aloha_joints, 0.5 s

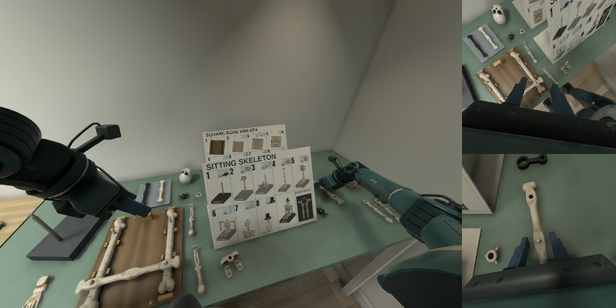R joints 46 56 -49 38 -77 48 -53, 561 -585 16, 56 14 -82, 24 -97 0, 41. L joints 72 45 -47 133 -94 99 31, 371 119 305, 29 -32 -90, -76 -66 -1, 48. Torso joints 492. Base. Camera 116 -22 570, 81 -21 -55, -25 -97 0
[1.250, 0.794, -0.819, 2.316, -1.645, 1.732, 0.538, 0.44, 0.801, 0.979, -0.860, 0.658, -1.345, 0.839, -0.929, 0.37, 0.492, 0.000, 0.000, 0.000]

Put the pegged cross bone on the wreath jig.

[1.250, 0.794, -0.819, 2.316, -1.645, 1.732, 0.538, 0.44, 0.801, 0.979, -0.860, 0.658, -1.345, 0.839, -0.929, 0.01, 0.492, 0.000, 0.000, 0.000]
